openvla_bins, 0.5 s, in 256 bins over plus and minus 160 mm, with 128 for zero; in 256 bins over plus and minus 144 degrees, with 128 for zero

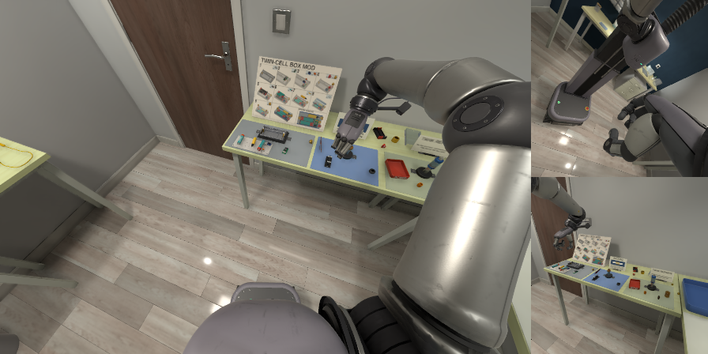R 218 -67 504, -3 60 80, -61 63 -49, 10, tips 14 23 90, 15 55 92, 5 36 62, -9 34 55. Base. Camera 650, 0 -58 -82

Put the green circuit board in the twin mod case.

79 117 125 128 115 110 32 128 128 128 128 128 128 128 128 128 128 128 128 128 128 128
